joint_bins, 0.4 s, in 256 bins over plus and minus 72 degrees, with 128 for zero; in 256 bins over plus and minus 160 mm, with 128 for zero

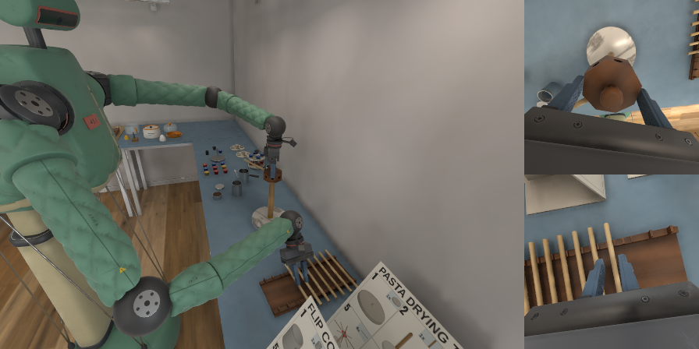R joints 37 39 -49 86 21 -100 -69, 819 -428 64, 9 -52 -85, -99 -17 0, 23. L joints 82 24 -91 91 82 -85 50, 818 -16 293, 0 -1 -100, -30 -96 0, 83. Torso joints 870. Base. Camera 534 -930 789, 22 85 -48, 97 -23 3

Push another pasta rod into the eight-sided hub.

127 126 127 122 126 134 128 0 128 128 128 128 128 128 110 171 128 128 128 128
